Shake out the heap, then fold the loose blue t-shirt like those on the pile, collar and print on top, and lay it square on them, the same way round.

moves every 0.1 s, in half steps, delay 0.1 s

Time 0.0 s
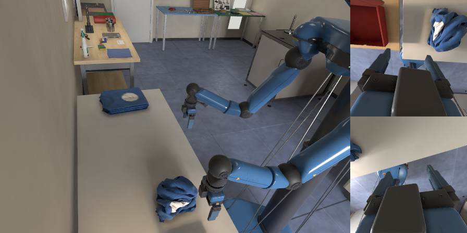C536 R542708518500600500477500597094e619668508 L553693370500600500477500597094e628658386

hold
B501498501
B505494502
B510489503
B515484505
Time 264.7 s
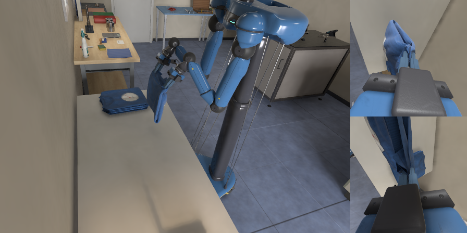C536 R483672609453585479421448468008e569677627 L503672560447584494422448464008e583676529

B515437506
B515439506
B514442505
B513445504
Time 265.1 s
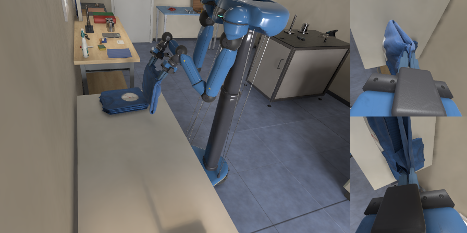C536 R471672634453585478421448466008e557677653 L491672585447584493423448462008e572676555

B513448504
B512452504
B511456504
B510459504
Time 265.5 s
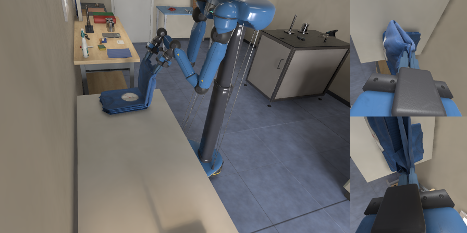C536 R461672654453585477422448465008e546677675 L482672606447584492424448461008e563676577

B509464503
B507469502
B506474502
B505478502
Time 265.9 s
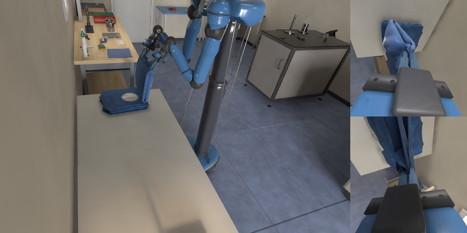C536 R453673668454585477422448465008e539677690 L475672620447584492424448461008e557676592

B504483502
B503489501
B501495500
hold
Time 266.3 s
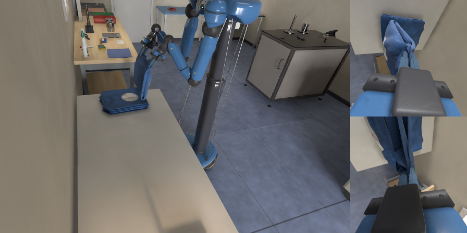C536 R450673675454585477422448464008e535677697 L472672627447584492424448460008e554676599

hold
hold
hold
hold
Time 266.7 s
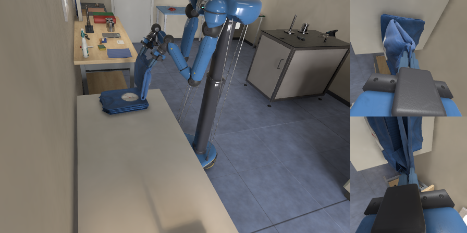C536 R450672675454585477422448464008e535677697 L472672626447584492424448460008e553676600

hold
hold
hold
hold
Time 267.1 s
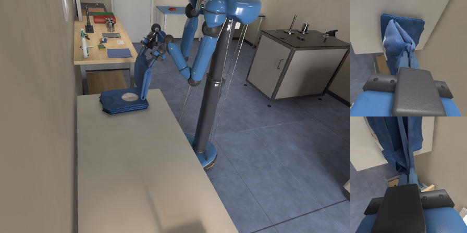C536 R450672675454585477422448464008e535677697 L472672627447584492424448460008e554676600

hold
hold
hold
hold
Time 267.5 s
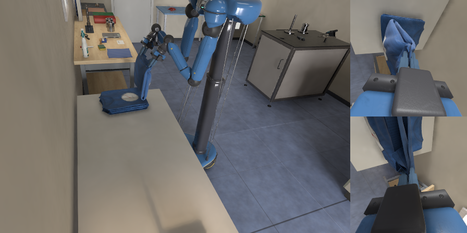C536 R450672675454585477422448464008e535677697 L472672626447584492424448460008e554676600

hold
hold
hold
hold
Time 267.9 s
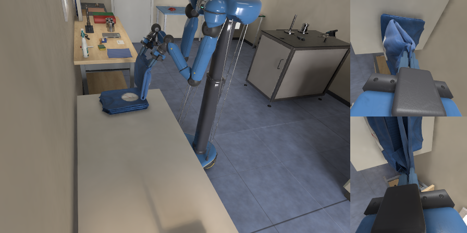C536 R450672675454585477422448464008e535677697 L472672627447584492424448460008e554676600

hold
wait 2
R503502501504500498500 L503502501502500499500
R503506501506500498500 L505506502504500498500
R503508501505500496500 L507510501505500496500
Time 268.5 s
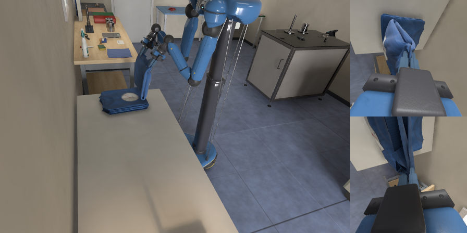C536 R450673675454586478422449464008e535677697 L472673627447585492424449460008e554676599

R503512501507502495500 L508512503505500496500
R503516503507502495500 L508516503504500494500
R503520503506500493500 L508518503503502492500
R502524504506500493500 L505522502503500492500
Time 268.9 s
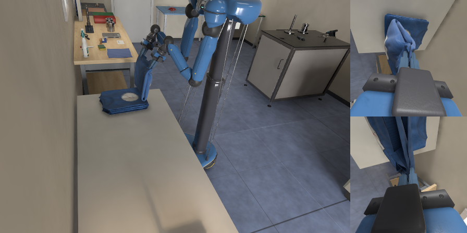C536 R451675675457588482420453463008e535677697 L473676627450587495422453459008e555676598

R501526502506500493500 L503526501503500490500
R498528501506500493500 L498528501502500488500
R496526500506500493500 L496526500501500491500
R490522497504500494500 L490522497501500491500
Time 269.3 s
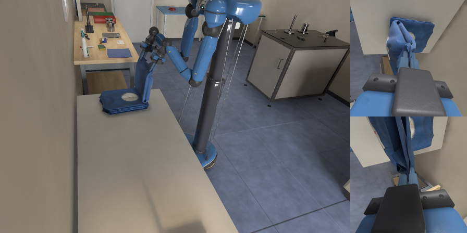C536 R451681676462591486417459461008e535677697 L474681628457590497418460459008e555676598

R485520495503500492500 L487520495501500491500
R482516492503500492500 L482516492501500493500
R479512491502500495500 L479512491501500493500
R480510493503500497500 L479508491500500494500
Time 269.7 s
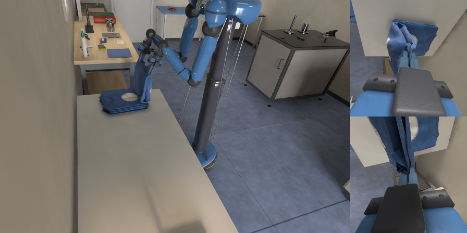C536 R448686675467594488415465460008e531676696 L471686627463593497416465459008e552676599

R483508494503500497500 L481506490500500496500
R487502495 L484504493501500497500
R491500495501500497500 L490502496
R495500498 L495500498
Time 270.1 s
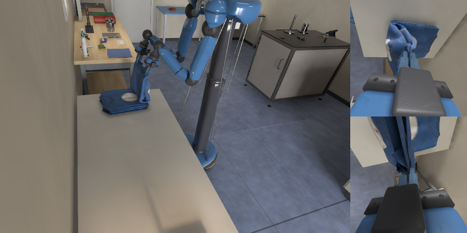C536 R443688673469595489414468460008e527676695 L466688625466594497415468459008e548675600

hold
hold
hold
hold
L502500499501500497500
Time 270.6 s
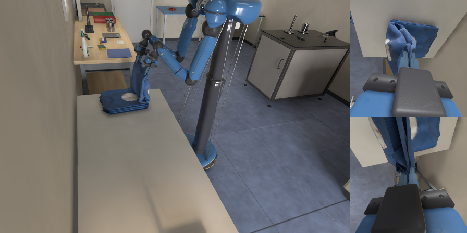C536 R443688673470595490414468460008e526675694 L465688625466594497415468459008e548675600

hold
hold
hold
hold
R497500499 L497498499
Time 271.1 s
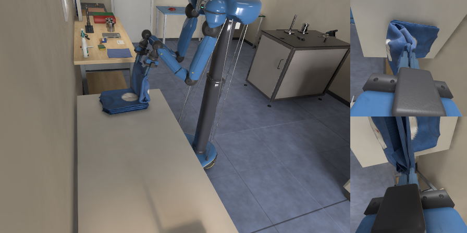C536 R443688673470595490414468460008e526675694 L466688625467594498414469459008e548675600

R492500497501498497500 L492500497
R487502495 L489502494501498497500
R484502492503500497500 L484502492500498496500
R478504489503500497500 L478504489500500496500
